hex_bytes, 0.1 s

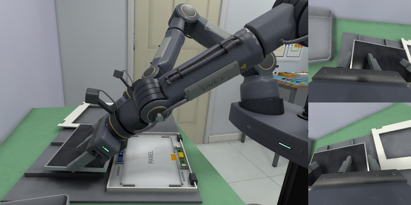R -161 276 604, -77 63 -9, 2 16 99, 51. L -162 274 416, -74 67 10, 0 -16 99, 51. Camera 341, 1 31 95, 100 -4 0

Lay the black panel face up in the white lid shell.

77380074F8168027FA8C775C8057568077FD7F18AD
